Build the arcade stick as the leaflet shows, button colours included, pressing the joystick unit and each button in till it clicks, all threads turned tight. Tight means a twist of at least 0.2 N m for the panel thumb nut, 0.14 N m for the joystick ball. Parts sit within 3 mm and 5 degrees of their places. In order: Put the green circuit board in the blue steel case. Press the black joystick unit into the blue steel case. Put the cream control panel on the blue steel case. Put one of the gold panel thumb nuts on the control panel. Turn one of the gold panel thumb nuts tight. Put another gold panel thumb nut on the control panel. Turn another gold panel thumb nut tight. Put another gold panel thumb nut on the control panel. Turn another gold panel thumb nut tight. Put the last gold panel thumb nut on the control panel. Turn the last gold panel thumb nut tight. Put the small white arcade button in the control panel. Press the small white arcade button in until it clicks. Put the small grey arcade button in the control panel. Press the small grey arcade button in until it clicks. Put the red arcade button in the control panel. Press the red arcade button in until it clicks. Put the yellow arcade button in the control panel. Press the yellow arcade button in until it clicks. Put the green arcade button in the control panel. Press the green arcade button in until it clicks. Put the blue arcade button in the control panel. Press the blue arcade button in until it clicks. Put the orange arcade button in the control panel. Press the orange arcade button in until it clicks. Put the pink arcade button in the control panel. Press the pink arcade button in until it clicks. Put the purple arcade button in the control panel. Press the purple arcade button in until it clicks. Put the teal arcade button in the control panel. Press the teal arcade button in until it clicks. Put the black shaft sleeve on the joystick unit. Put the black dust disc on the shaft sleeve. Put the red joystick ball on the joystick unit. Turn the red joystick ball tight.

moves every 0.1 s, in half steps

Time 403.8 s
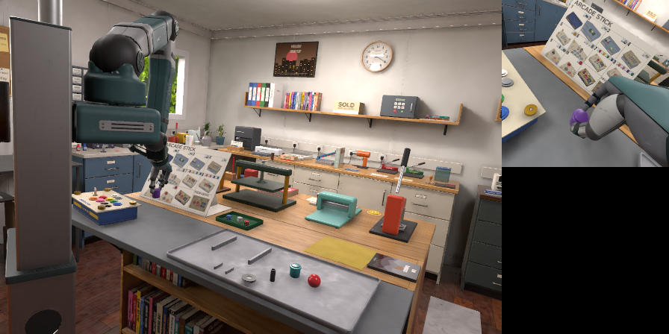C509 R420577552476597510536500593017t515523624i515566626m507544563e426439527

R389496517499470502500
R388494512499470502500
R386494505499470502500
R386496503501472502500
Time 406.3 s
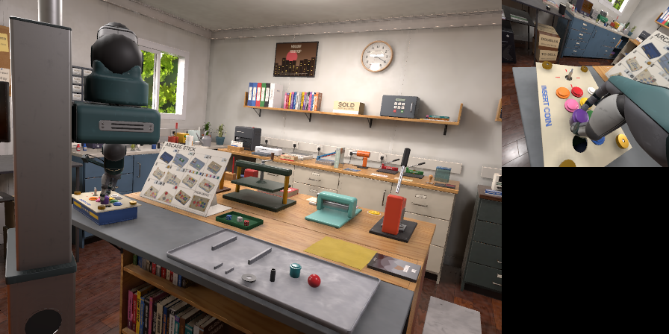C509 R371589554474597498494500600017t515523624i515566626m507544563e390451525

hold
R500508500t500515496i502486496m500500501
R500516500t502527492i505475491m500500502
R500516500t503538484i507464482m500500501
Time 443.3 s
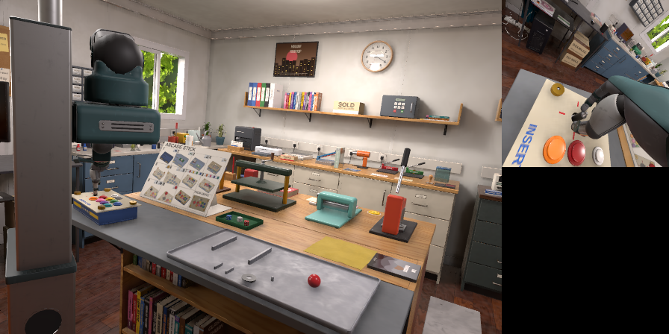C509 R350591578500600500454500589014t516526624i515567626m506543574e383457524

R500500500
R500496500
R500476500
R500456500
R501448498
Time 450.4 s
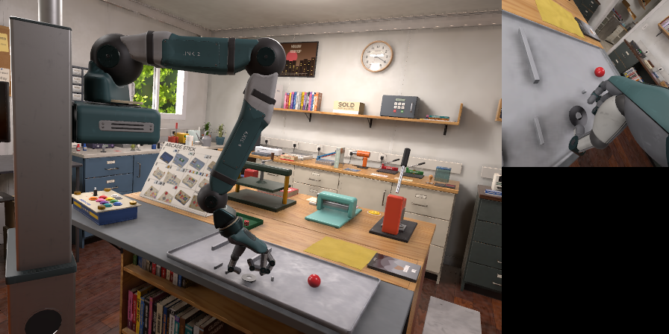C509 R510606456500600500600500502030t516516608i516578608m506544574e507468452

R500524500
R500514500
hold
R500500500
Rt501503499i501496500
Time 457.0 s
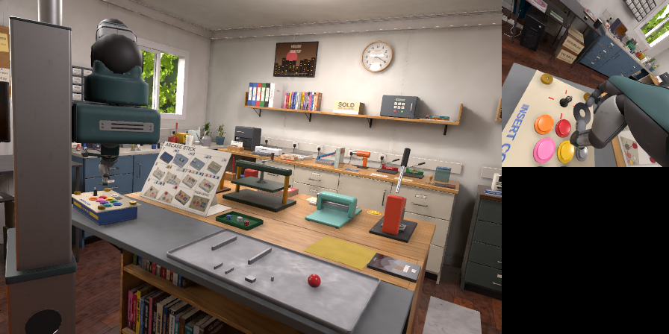C509 R359584576500600500457500590019t517523607i517569608m506545565e388449524

R436510518500492500500
R457516512502494501500
R477510506
Rt500500499
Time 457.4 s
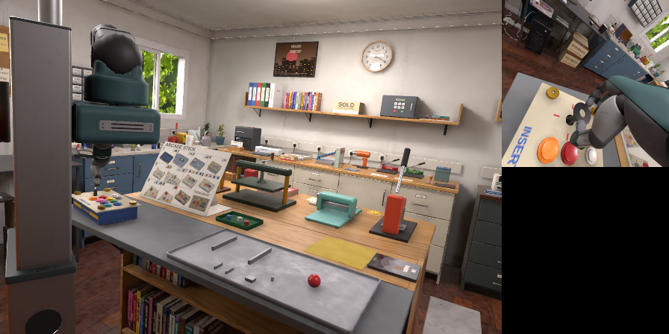C509 R351587579500600500454500589019t517523607i517569608m506545565e384454523

Ri500497498m500499501
R501500498500500500500m500499502
Ri500497499
R501506498
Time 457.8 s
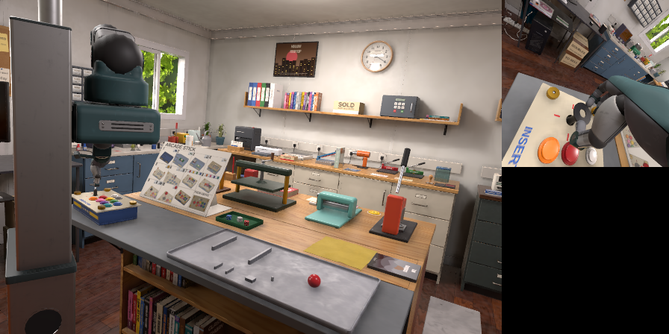C509 R351587579500600500454500589019t517522606i517569608m506544567e384454523

R502510499
R502512499
R502512499
R500512500
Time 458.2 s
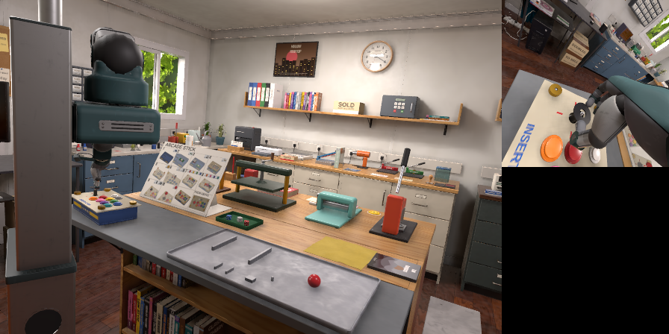C509 R351590578500600500454500589019t517522606i517569608m506544567e384456524

R500512500
R500514500
R501512498
R501508498
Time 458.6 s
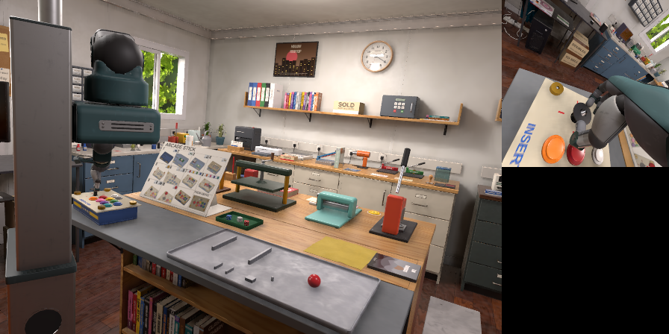C509 R351592578500600501454499589019t517522606i517569607m506544567e383458524

hold
Rt500502500i501496499
Rm500501499
Rm500501498
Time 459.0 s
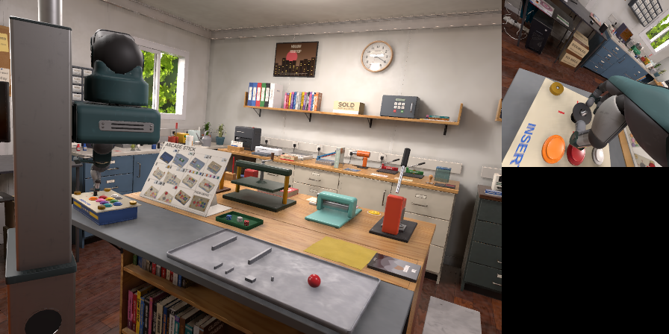C509 R351592578500600501454499589020t517522607i517569607m506544567e383458524

R501498498
R501486498t499503499i500495499m500500498
R500478500
R502476499t499501499i500497499
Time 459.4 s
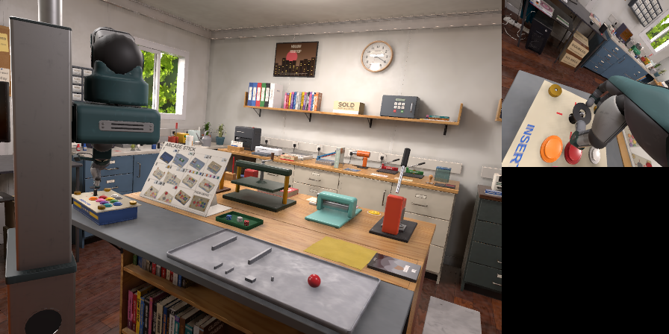C509 R351589578500600500454500589020t516522607i517569607m506544565e384456524

R502484501m500500501
Rm500500502
R500500500m500500503
hold
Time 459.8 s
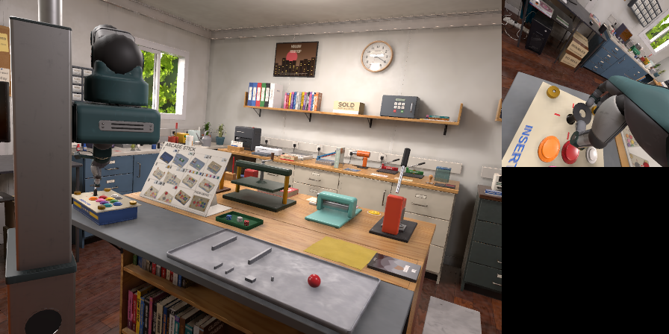C509 R351587578500600500454500589020t516522607i517569608m506544566e384454523

hold
R500502500
R499506502
R499510502
R499512502
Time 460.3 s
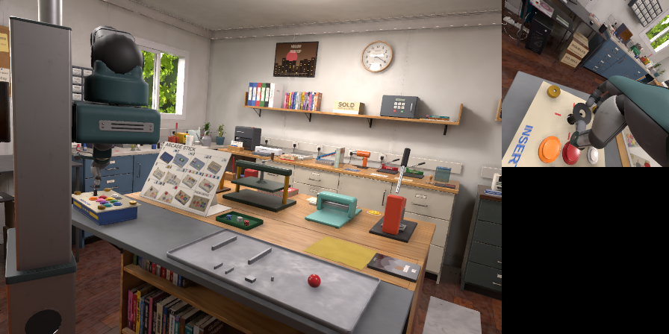C509 R351588579500600500454500589020t516522607i517569608m506544568e384455524

R500514500
R500514500
R500512500
R500512500
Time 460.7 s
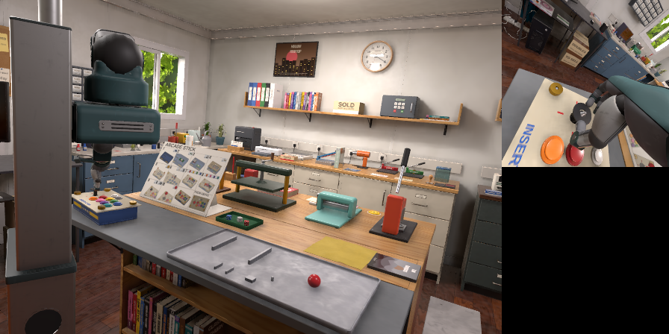C509 R351591579500600500454500589020t516522607i517569607m506544568e383458524

R501508498
hold
Rt500501500
Rt500502500i500496499m500500499
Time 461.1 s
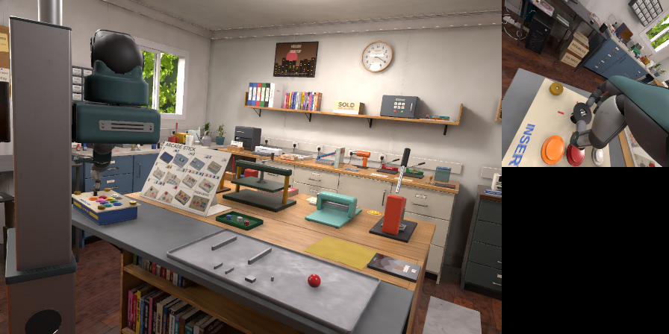C509 R351592579500600501454499589020t516522606i517569607m506544568e383458524

R500504500i501495499m500500498
R500496500
R500486500
R500478500
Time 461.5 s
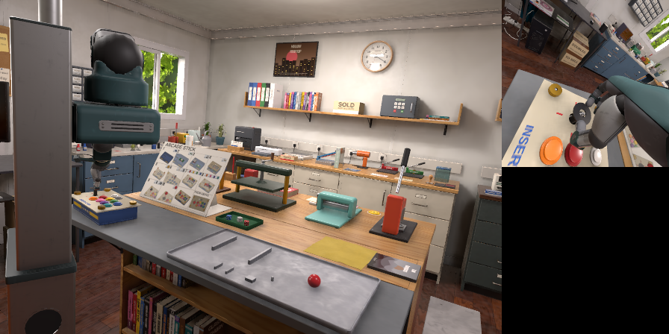C509 R351590579500600500454500589019t516522607i517569608m506544566e384457524

R501476498t500501499i500497499
R501484498m500500501
hold
Rm500499502
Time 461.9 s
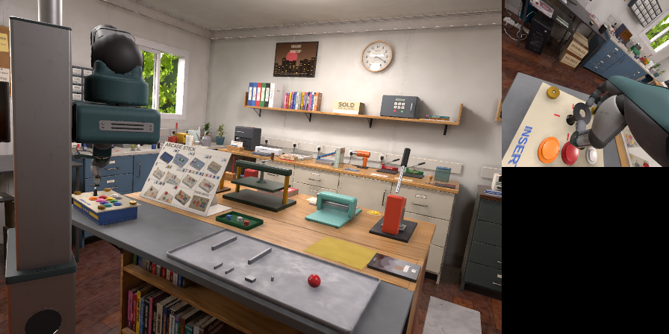C509 R351587579500600500454500589019t517522607i517569608m506544566e384454523

hold
hold
R500504500
R501508498
R501510498
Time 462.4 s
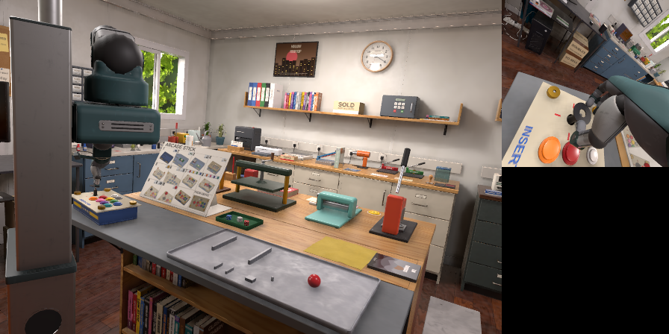C509 R351588579500600500454500589019t517522607i517569608m506543568e384455523

R500512500
R500514500
R500512500
R500512500
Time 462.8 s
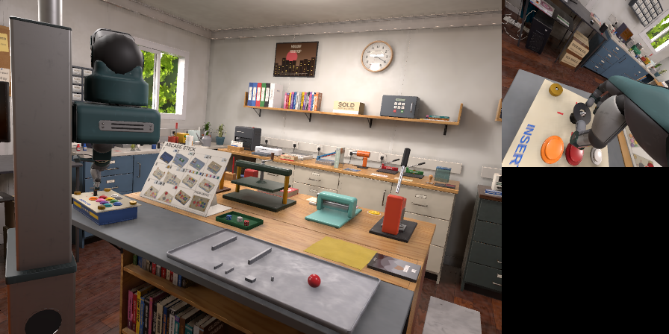C509 R351591579500600500454500589019t517522607i517569608m506543568e383457524

R501512498
R501508498
hold
Ri501496499
